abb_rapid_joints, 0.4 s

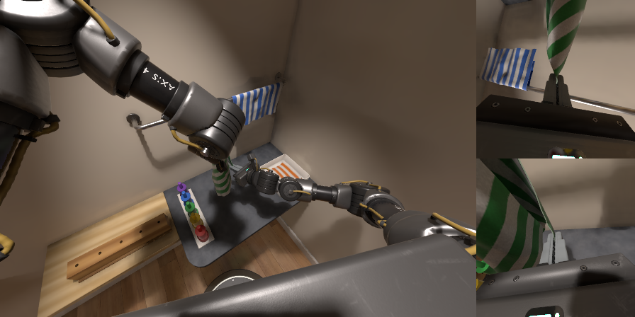R joints 37 36 -74 108 9 -38 51, 578 -83 189, 77 50 -41, 54 -84 0, 2. L joints 124 -14 -121 114 -72 -33 35, 562 -21 417, 83 -8 -55, 10 100 0, 2. Torso joints 879. Base. Head -11 49. Camera 127 -16 772, 65 -13 -75, -20 -98 0
T_ROB_R: MoveAbsJ [37.0,35.8,-74.1,107.5,8.6,-37.7,51.0], vmax, fine, tool0;
T_ROB_R: g_MoveTo 1.9;
T_ROB_L: MoveAbsJ [124.0,-13.5,-120.9,114.5,-72.1,-33.3,35.1], vmax, fine, tool0;
T_ROB_L: g_MoveTo 1.9;
Set_torso [878.8];
Set_base [0.0,0.0,0.0];
Set_head [-11.4,48.8];

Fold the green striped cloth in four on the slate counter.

T_ROB_R: g_MoveTo 0.0;
T_ROB_L: g_MoveTo 0.4;
